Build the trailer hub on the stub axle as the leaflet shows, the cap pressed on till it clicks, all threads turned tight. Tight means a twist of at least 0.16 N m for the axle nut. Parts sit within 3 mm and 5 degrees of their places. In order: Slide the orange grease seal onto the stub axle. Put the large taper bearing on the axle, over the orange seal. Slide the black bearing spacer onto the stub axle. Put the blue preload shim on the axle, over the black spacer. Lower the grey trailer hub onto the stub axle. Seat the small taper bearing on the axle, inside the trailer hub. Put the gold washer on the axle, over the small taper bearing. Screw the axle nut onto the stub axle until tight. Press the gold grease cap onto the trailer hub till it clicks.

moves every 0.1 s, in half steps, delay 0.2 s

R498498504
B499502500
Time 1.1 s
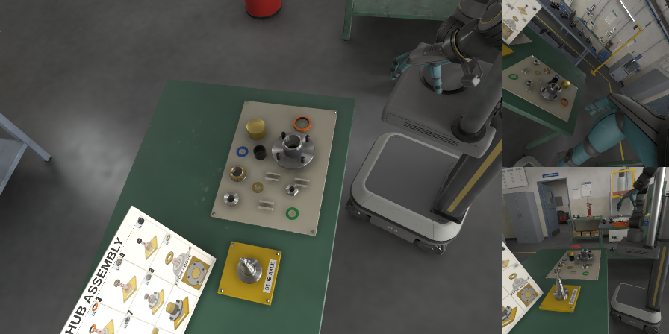C560 R564683397500600500415500553080t513490603i518589604m503590605e618650457

B497508500
R499500502 B493516500
B489525500
B485533500
B483540500
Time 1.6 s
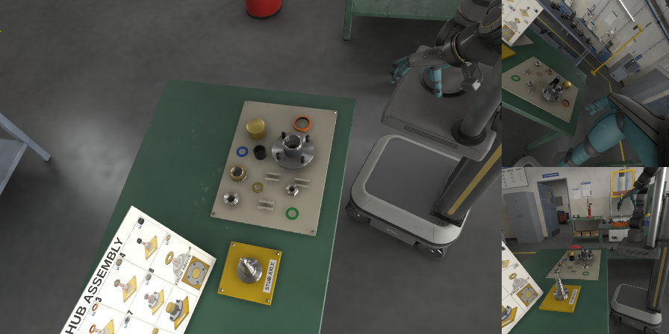C560 R563683392500600500415500553080t513490603i518589604m503590605e617650451

B480546500
B477552500
B475558500
B473562500
B472565500
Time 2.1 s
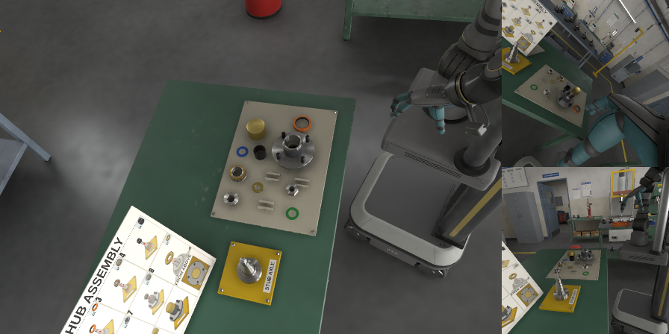C560 R560683366500600500415500553080t513490603i518589604m503590605e613650425

B470567500
B470569500
B470569500
B471567500
B472565500
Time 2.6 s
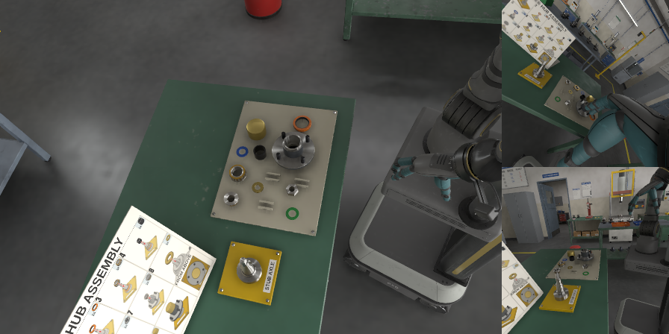C560 R554683328500600500415500553080t513490603i518589604m503590605e607650388

B473562500
B474559500
B476553500
B479547500
B483541500
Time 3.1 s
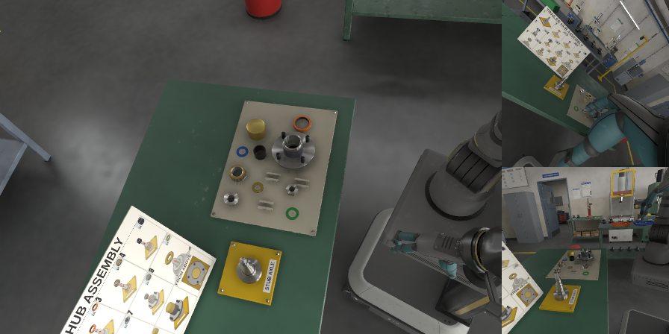C560 R549683294500600501415500553080t513490603i518589604m503590605e602650354

B486534500
B489526500
B492517500
B496509500
hold
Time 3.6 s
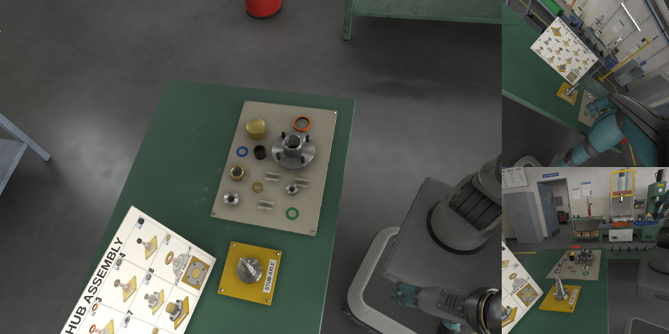C560 R546683277500600501415500553080t513490603i518589604m503590605e599650337

hold
hold
hold
hold
hold
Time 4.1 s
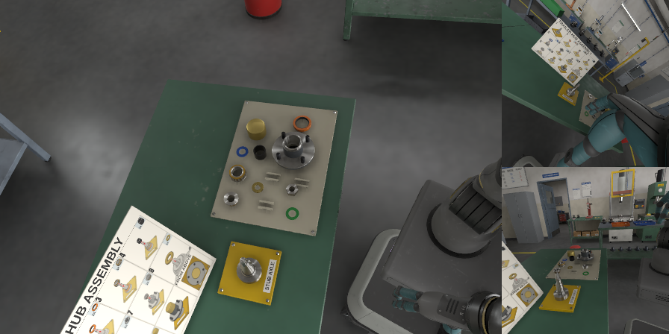C560 R546683277500600500415500553080t513490603i518589604m503590605e599650336

hold
Rm500499500
Ri498500500m500484499
Ri496500500m500463488
Ri496500500m501453468
Ri497500500m502465463
Rm501485474
hold
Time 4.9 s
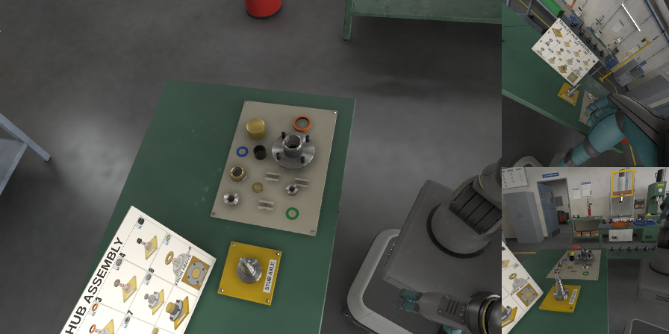C560 R546683277500600500415500553064t513490603i514589604m504544584e599650336

Rm500499495
Rm500500496
R497500503
R491506505500500496500
R478518510499498487500
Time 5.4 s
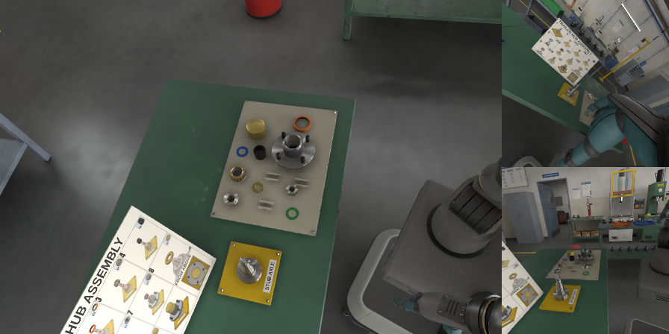C560 R546683277500600500415500553061t513489603i513589604m505537564e599650336

R461532516497496477500
R442544523494494469500
R426556531489494460500
R411564545481494457500e476500485
R397570558471494455500e471500486
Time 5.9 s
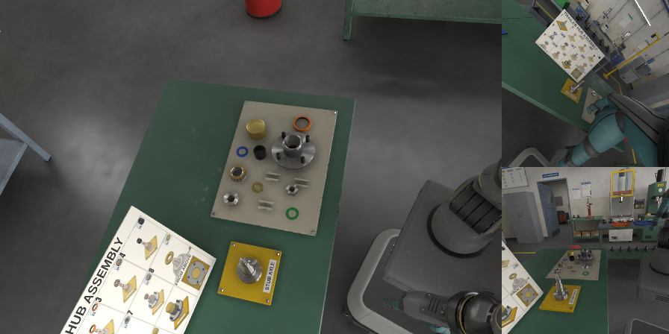C560 R540689279512599499415511552061t513489603i513589604m505537563e596650335

R383572576460496461500
R371568595450498470500
R358562620442504484500
R351556652439510500500
R349548686439520520500
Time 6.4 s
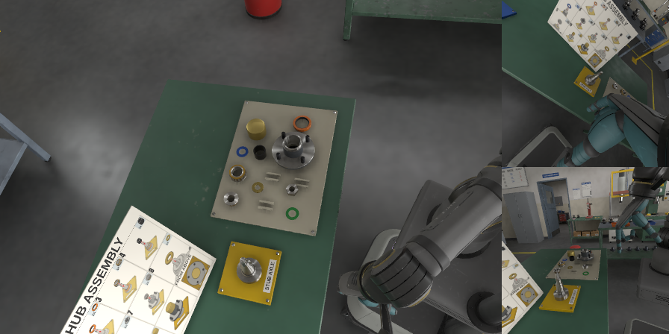C560 R519702291539589478421545542061t513489603i513589604m505537563e589650334

R358542726446530536500
R376534765457540549500
R403530800473550558500e476506551
R441528827492558560500
R484530843506564557500
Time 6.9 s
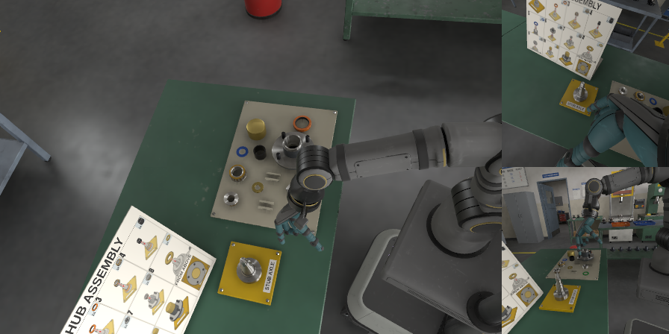C560 R491711329519578441419547536061t513489603i513589604m505537563e581651340

R529532851517570551500
R569532823527570540500
R599530788529568528500
R615530745530562517500
R615526699527552509500e517506536
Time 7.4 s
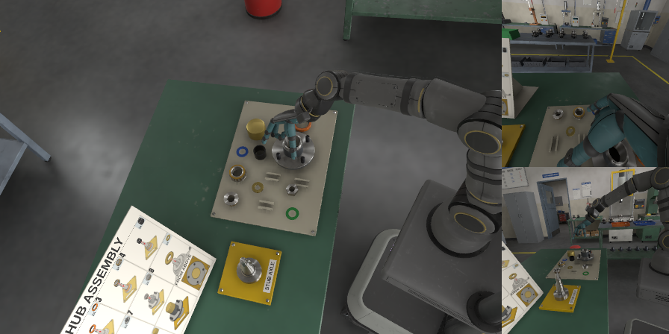C560 R490717394466579449431516571061t513489603i513589604m505537563e580653351

R601522650520540504500
R577514600514528502500
R546508556509516499500
R522504525
hold
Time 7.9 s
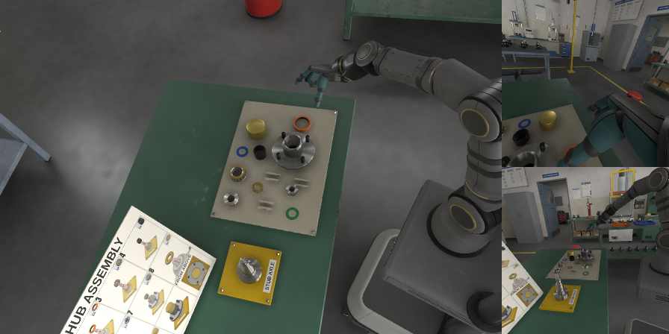C560 R510721429449582474456501590061t513489603i513589604m505537563e583654356

R501500503500502500500
hold
R498500499
hold
hold
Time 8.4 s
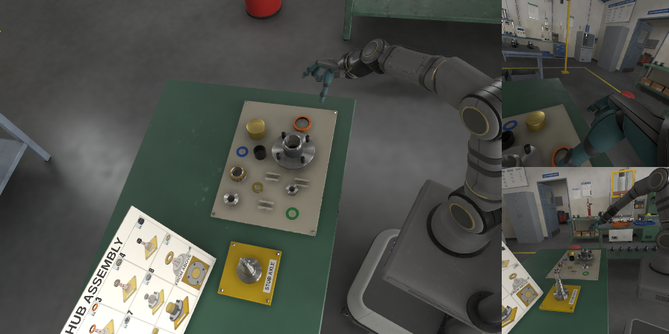C560 R511722431449583477458500591061t513489603i513589604m505537563e583654356

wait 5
R498502504t500505501i500495501
R499510506t500511501i500490501
R499540508t500518503i500483503m500500499
R498572510t500502500i500497500
R494598508t500504500i500495500
R491608507500502500500t501525498i501475497m500500498
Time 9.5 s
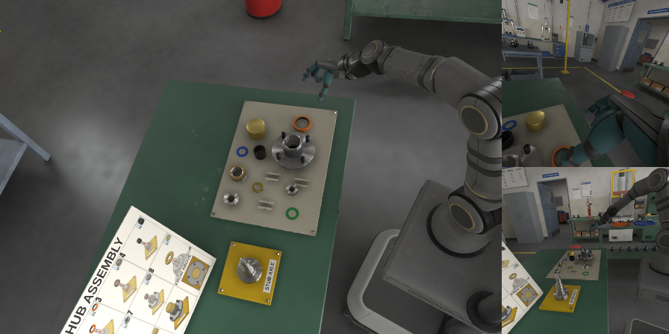C560 R511725432449583477458500591041t513502606i513576606m505537562e582655359

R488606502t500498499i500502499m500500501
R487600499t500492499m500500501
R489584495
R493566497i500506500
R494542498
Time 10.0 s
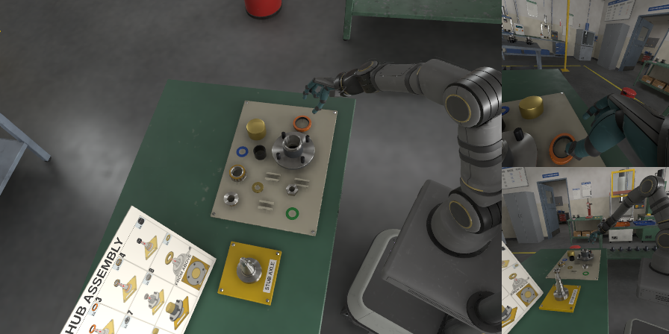C560 R509745432449583477459500591040t513503605i513575605m505537562e579660369

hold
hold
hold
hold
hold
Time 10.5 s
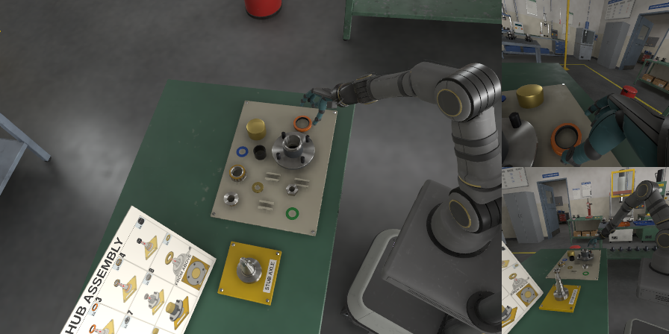C560 R508752432449583477459500591045t513500604i513579605m505537562e578662372

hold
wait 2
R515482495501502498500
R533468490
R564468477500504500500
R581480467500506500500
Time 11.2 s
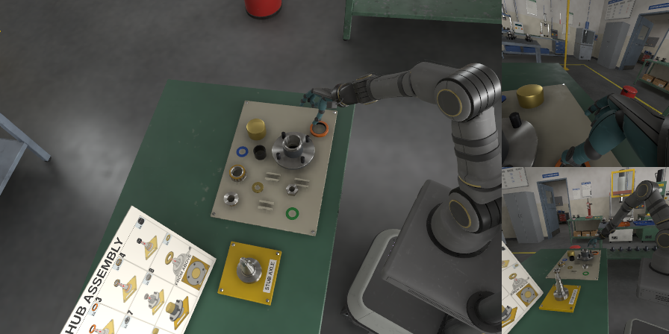C560 R509751432449583477459500591045t513500604i513579606m505537562e579661370

R569508466
R540528473
R513530484
R501522492
R499508497
